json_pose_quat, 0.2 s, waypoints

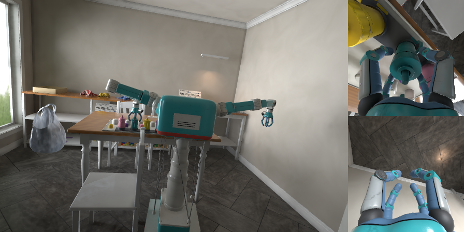R 306 -802 193, -1 1 -100, 95 -32 -1, 31, tips 0 -22 123, 22 0 123, 0 22 123, -22 0 123. L 278 437 104, 1 0 -100, -100 -10 -1, 74, tips 0 44 123, 42 0 123, 0 -44 123, -42 0 123. Base. Camera -1401 133 509, 98 -3 -19, -1 -99 12
{"right": {"position": [0.306, -0.802, 0.193], "rotation": [0.006, -0.813, -0.583, 0.001], "gripper": 0.031, "thumb": [0.000, -0.022, 0.123], "index": [0.022, 0.000, 0.123], "middle": [0.000, 0.022, 0.123], "ring": [-0.022, 0.000, 0.123]}, "left": {"position": [0.278, 0.437, 0.104], "rotation": [0.004, -0.740, 0.673, -0.006], "gripper": 0.074, "thumb": [0.000, 0.044, 0.123], "index": [0.042, 0.000, 0.123], "middle": [0.000, -0.044, 0.123], "ring": [-0.042, 0.000, 0.123]}, "base": [0.000, 0.000, 0.000]}

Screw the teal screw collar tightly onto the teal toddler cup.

{"right": {"rotation": [0.005, -0.813, -0.582, -0.001], "ring": [-0.021, 0.000, 0.123]}, "left": {"position": [0.277, 0.437, 0.103], "rotation": [0.002, -0.743, 0.669, -0.005], "gripper": 0.085, "thumb": [0.000, 0.049, 0.123], "index": [0.044, 0.000, 0.123], "middle": [0.000, -0.049, 0.123], "ring": [-0.044, 0.000, 0.123]}}
